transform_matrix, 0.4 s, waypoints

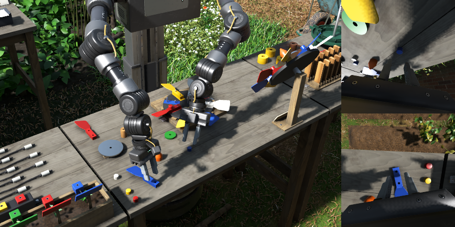R 678 -359 51, 24 9 -97, 38 -93 0, 33. L 587 -142 57, 29 -40 -87, 80 60 0, 33. Base. Camera 1664 -814 1119, -71 38 -59, 48 88 0
right matrix: 0.895 0.378 0.239 0.678 0.366 -0.926 0.094 -0.359 0.256 0.003 -0.967 0.051; gripper: 0.033
left matrix: -0.517 0.803 0.295 0.587 0.697 0.595 -0.400 -0.142 -0.497 -0.002 -0.868 0.057; gripper: 0.033
base: 0.000 0.000 0.000

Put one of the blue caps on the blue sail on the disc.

right matrix: 0.898 0.369 0.241 0.672 0.358 -0.929 0.091 -0.357 0.257 0.004 -0.966 0.017
left matrix: -0.513 0.804 0.301 0.583 0.695 0.595 -0.404 -0.138 -0.504 0.001 -0.864 0.019
